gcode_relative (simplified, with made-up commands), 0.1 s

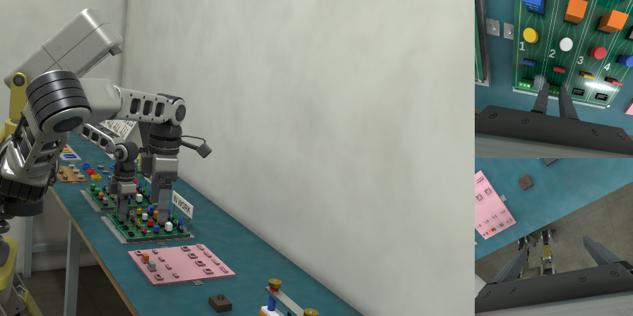R 321 -244 284, 0 0 -100, 0 -100 0, 110. L 300 346 41, 0 0 -100, 23 -97 0, 20. Base. Camera 133 -1406 695, 28 93 -24, 96 -26 12

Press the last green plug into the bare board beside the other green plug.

T2 G91 G1 X-1.1 Y0.2 Z-5.1 A0.0 B0.0 C0.0 S0.0
